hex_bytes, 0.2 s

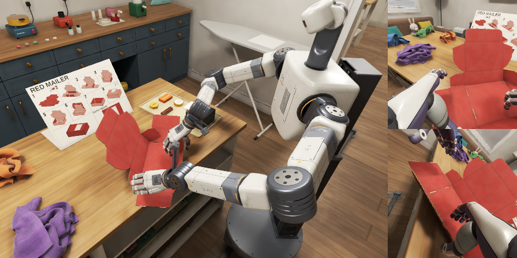R -24 818 844, 5 99 10, -92 9 -38, 64, tips 15 6 125, 21 85 126, 4 85 125, -12 86 122, -28 88 109. L -94 764 640, 4 78 62, 99 -12 9, 96, tips 15 36 107, 21 -130 107, 4 -130 108, -13 -131 104, -31 -124 85. Base. Camera 1683, 3 63 77, 100 -5 0

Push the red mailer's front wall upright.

7E88638BB8008008005CB80184E8068007E48008008008008008008008008008007CA7107E678694A79B000800800800800800800800800800800800800800800800800800800
